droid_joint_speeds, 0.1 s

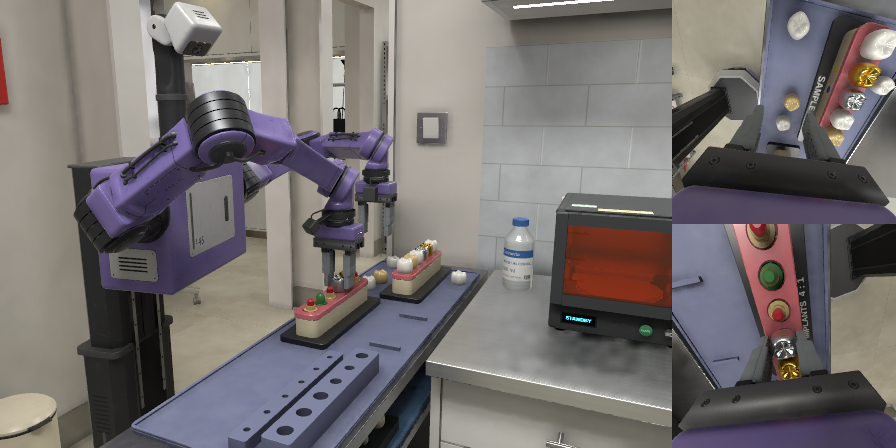R joints 126 13 62 105 -35 -79 19, 409 14 87, 0 0 -100, -98 19 0, 35. L joints 130 70 62 119 -37 -113 -18, 427 289 138, 0 0 -100, 98 -18 0, 55. Torso joints 749. Base. Camera 716 -1052 445, -28 94 -21, 96 28 -1

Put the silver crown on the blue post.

[-0.01, 0.00, -0.01, 0.00, -0.02, 0.02, 0.00, 0.47, 0.00, 0.00, 0.00, 0.00, 0.00, 0.00, 0.00, 0.41, 0.000, 0.000, 0.000, 0.00]
